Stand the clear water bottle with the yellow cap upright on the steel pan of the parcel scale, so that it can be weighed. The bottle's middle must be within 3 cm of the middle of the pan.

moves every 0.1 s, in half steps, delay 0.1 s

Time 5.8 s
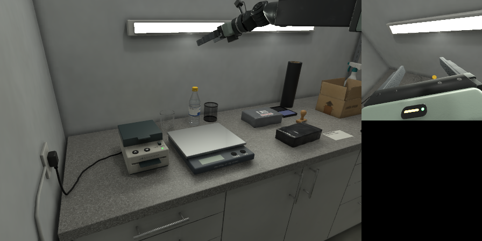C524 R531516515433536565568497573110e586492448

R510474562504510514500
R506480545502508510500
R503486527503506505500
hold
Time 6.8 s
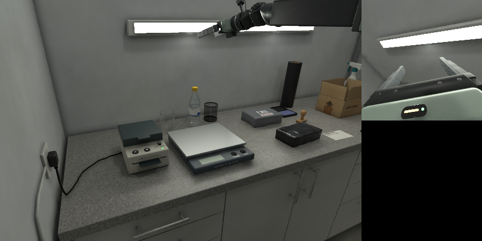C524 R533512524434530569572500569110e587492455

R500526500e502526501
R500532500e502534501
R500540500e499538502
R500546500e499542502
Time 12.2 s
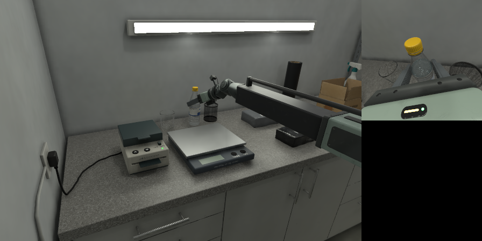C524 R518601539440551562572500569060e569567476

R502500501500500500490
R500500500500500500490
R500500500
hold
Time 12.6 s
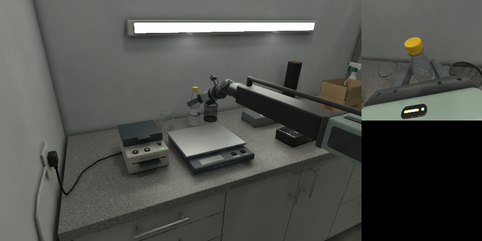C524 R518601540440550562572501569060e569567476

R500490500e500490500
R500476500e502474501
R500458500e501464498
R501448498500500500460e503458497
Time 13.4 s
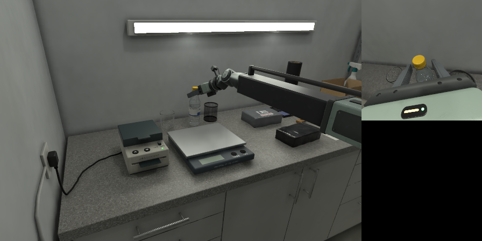C524 R518587540439549563572501569061e570552475

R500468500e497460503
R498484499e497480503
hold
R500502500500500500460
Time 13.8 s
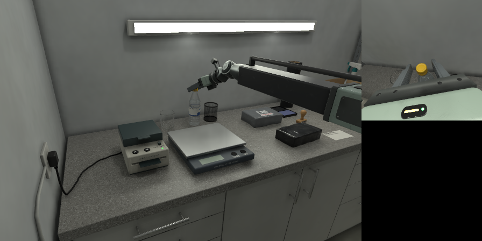C524 R518581540440551562572501569038e569547476

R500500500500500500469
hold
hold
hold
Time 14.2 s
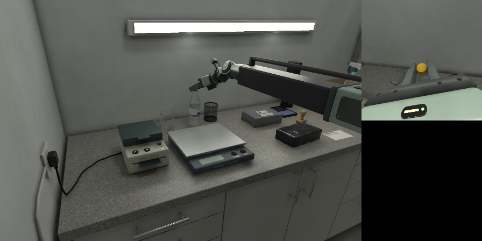C524 R518581539440550562572501569031e569547476

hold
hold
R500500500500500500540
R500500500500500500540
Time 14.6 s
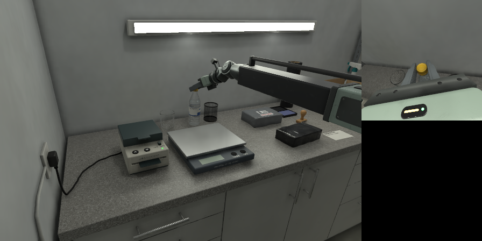C524 R518581539440550562572501569031e569547476

R500500500500500500540
R500500500500500500540
R500498500500500500540
R500498500500500500531
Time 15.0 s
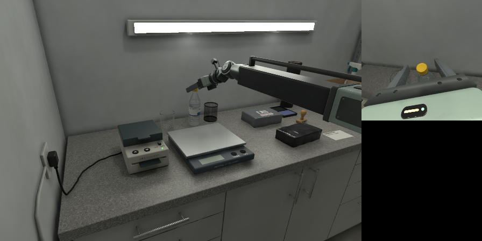C524 R518581539440550562572501569093e569547476

hold
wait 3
R500502500
R500510500e499508502
R500526500e500526500
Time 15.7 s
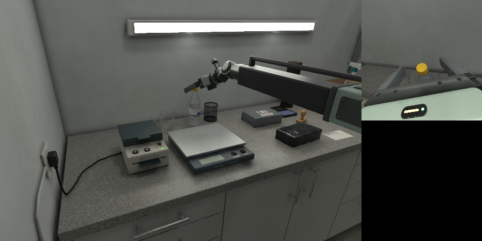C524 R518581540440551562572501569110e569548476

R500542500e499540502
R500552500e497544503
R500556500e496544505
R498552499e497542503
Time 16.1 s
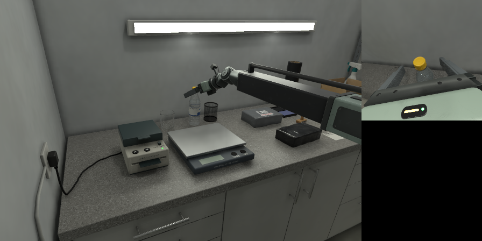C524 R519591540440551562572501569110e569558476

R498550499e499542502
R500542500e500542500
R500528500e503536497
R500512500
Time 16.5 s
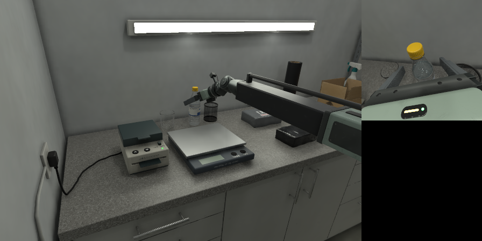C524 R518600539440551562572501569110e569567476

hold
hold
hold
R500500503500500500460
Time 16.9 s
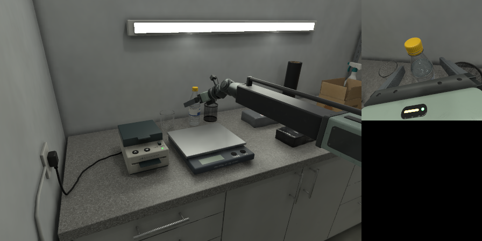C524 R518601539440551562572501569110e569567476

R502500504501498498460
R500500503501498498460
R499500502500500500460
R498500499500500500460
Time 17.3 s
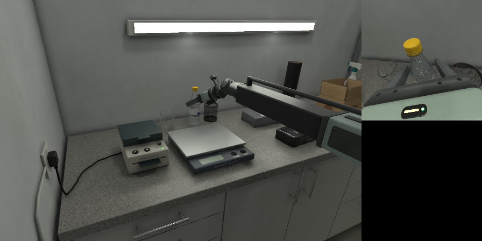C524 R518601540440551562572500570070e569567476

R500500500500500500460
R500500500500500500460
hold
R500500500499500502490
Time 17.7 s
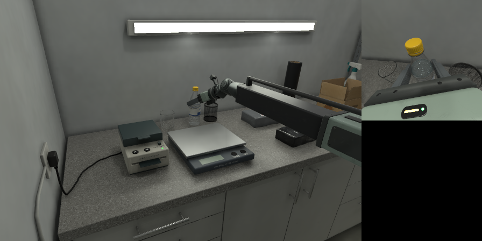C524 R518601540440551562572499570061e569567476

R500500500499500502490
R498500499500500500490
hold
hold
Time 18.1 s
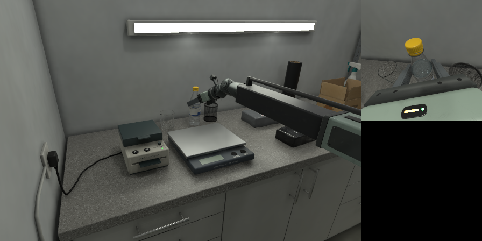C524 R518601540440551562572499570060e569567476

R500500500499500502500
R500496500
R500484500e502484501
R500466500e502468501
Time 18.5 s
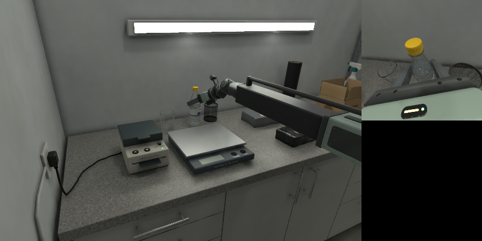C524 R518601540440551562572500570060e569566476

R501450498e503460497
R501440498e505456494
R501440498e504456495
R501446498e503458497
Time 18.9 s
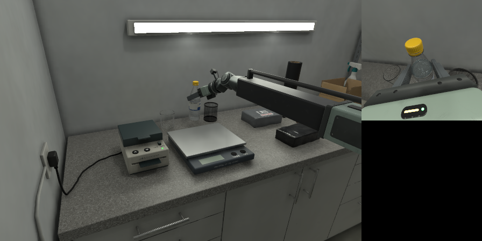C524 R518589540439549563572500570060e570556476

R500452500e500458500
R500460500e499458502
R501474498e497470503
Re500490500
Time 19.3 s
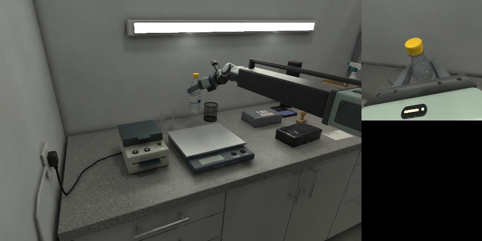C524 R518581540440550562572500570060e569547476

hold
hold
hold
R502498483
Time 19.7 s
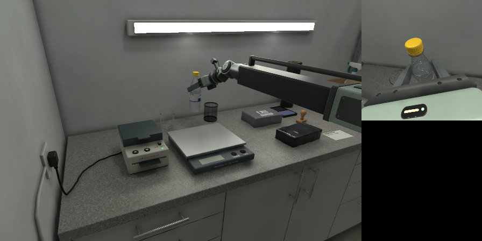C524 R518581540440551562572500570060e569547476

R505498464
R507498443
R509498428
R511498417500498500500
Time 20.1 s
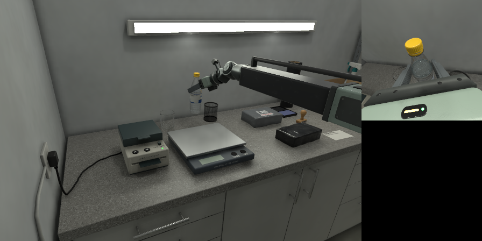C524 R519581531440551562572500570060e571547465

R512498410
R512498407
R511498406
R512498407500498500500
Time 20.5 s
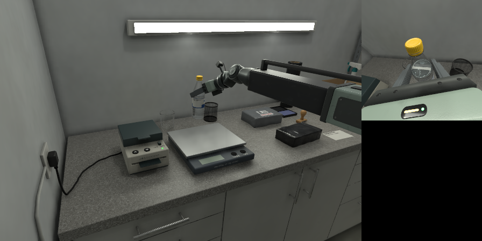C524 R522581508440550562571500570060e575547445

R512500407
R512500407
R512500407
R510500419
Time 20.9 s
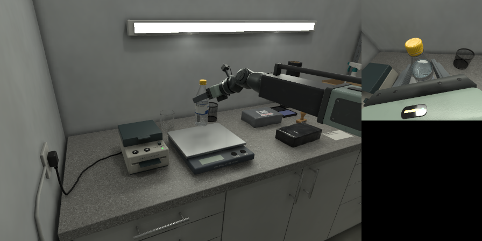C524 R525581490439551561571500570060e578547425

R508498433
R507500450
R505500464
R501498480500498500500
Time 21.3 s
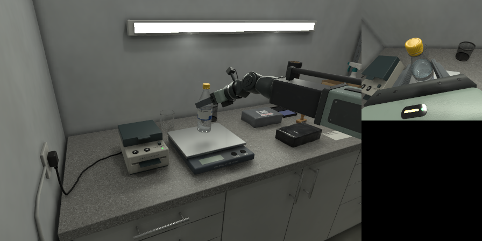C524 R526581476439551561571500571060e580547414

hold
hold
R500500500
R501510498e501512498
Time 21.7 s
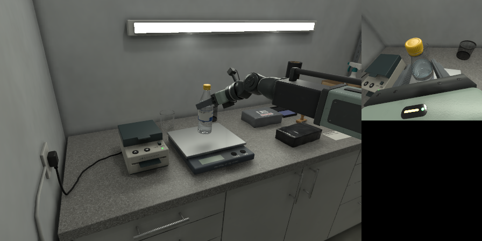C524 R526581475439551561570500571060e581547413

R501524498e501526498
R501534498e501536498
R500532500e501534498
R500518500e500522500
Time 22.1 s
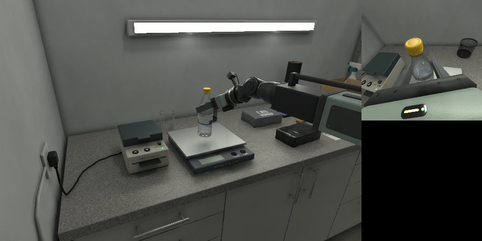C524 R526587475439551561570500571060e581554413

hold
hold
hold
R500498500500500500500
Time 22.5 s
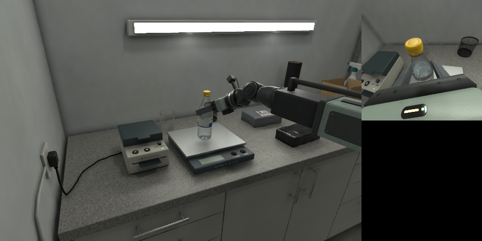C524 R526588475439550561570500571060e581554413

hold
hold
hold
hold
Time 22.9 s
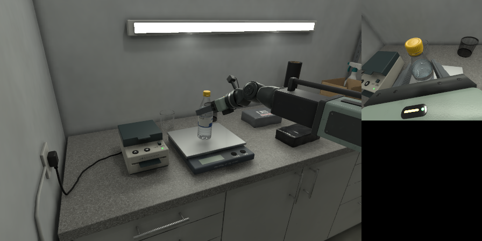C524 R526588475439550561570500571060e581554413

hold
hold
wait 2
R500500500500500500528
hold
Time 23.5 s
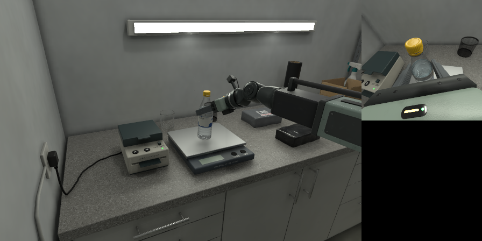C524 R526588475439550561570500571060e581554413

hold
hold
hold
hold
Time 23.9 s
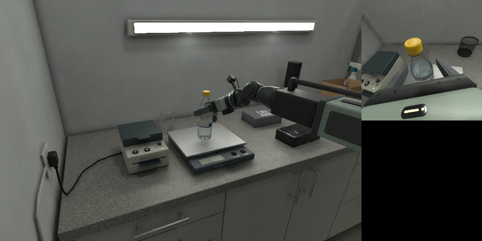C524 R526588475439550561570500571088e581554413

R504500495500500500522
R516502485
R531502471498500499500
R547502456
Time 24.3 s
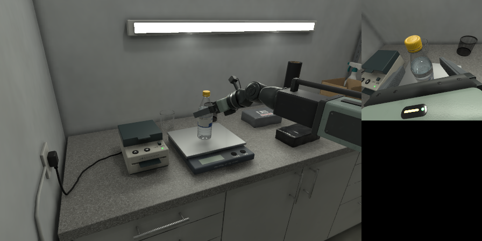C524 R530588471439551561570500571110e584554410

R556500445
R560500443
R557502446
R544502456
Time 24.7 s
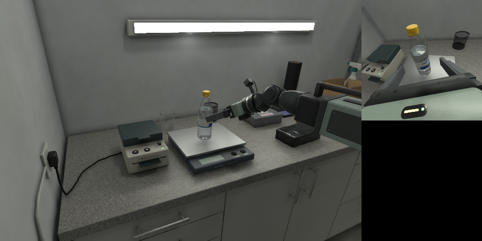C524 R543588459439551561570500571110e596554397

R528502471
R513502488
hold
hold
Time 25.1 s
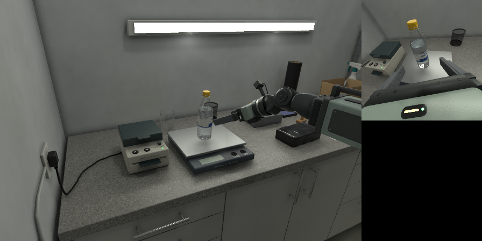C524 R547588455439551561570500571110e600554393

hold
hold
R500500500499500502500
hold
hold
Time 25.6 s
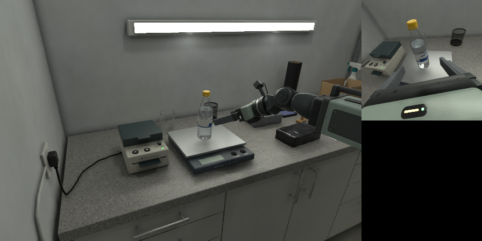C524 R547588455439551560570501571110e600554393

hold
hold
hold
hold
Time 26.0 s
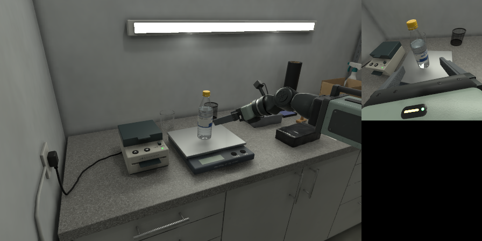C524 R547588455439551560570501571110e600554393

hold
hold
hold
hold
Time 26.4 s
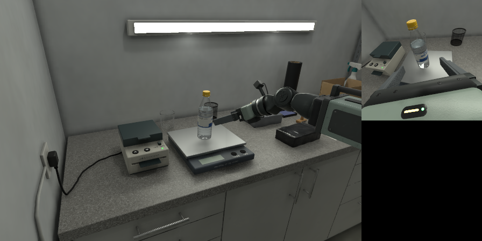C524 R547588455439551560570501571110e600554393

done
